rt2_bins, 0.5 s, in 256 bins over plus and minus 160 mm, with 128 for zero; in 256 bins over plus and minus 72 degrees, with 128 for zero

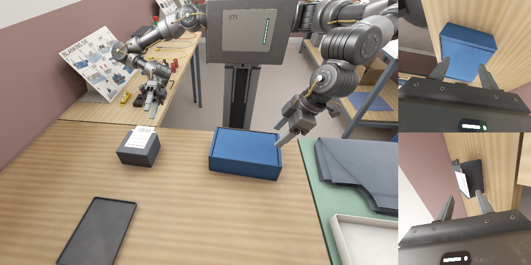R 487 -359 104, 94 -1 -35, -35 0 -94, 50. L 591 120 142, -3 -37 -93, 100 -3 -2, 67. Base. Camera 1053 -21 578, -70 -17 -69, -19 98 -5

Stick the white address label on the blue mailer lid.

0 154 128 119 128 126 128 162 128 128 128 128 128 128 156 128 128 128
